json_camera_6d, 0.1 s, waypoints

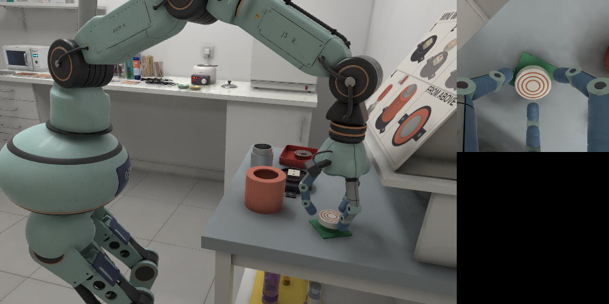R 199 115 610, -4 93 36, -17 -36 92, 58, tips 0 -37 146, 32 19 146, -32 19 146. Base. Camera 356, 3 -93 -36
{"arm": {"position": [0.199, 0.115, 0.610], "rotation": [-0.985, 0.027, -0.168, -0.166, -0.358, 0.919], "gripper": 0.058, "thumb": [0.000, -0.037, 0.146], "index": [0.032, 0.019, 0.146], "middle": [-0.032, 0.019, 0.146]}, "base": [0.000, 0.000, 0.000]}

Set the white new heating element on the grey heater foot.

{"arm": {"position": [0.199, 0.123, 0.612], "rotation": [-0.986, 0.029, -0.167, -0.166, -0.356, 0.920], "gripper": 0.059, "thumb": [0.000, -0.038, 0.146], "index": [0.033, 0.018, 0.146], "middle": [-0.033, 0.018, 0.146]}, "base": [0.000, 0.000, 0.000]}
